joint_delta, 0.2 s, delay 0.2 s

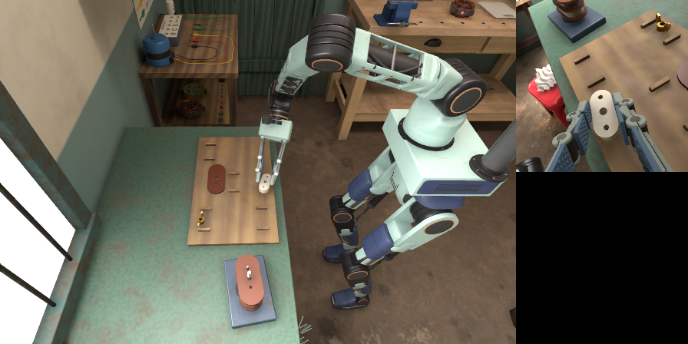R joints -11 66 -44 113 -87 -88 -167, 470 22 66, 19 73 -65, 96 -27 -2, 31. Torso joints 412. Base. Camera 533 640 814, -4 -65 -76, -100 2 3

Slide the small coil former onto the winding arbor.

R417427473509461502561488 B500500500
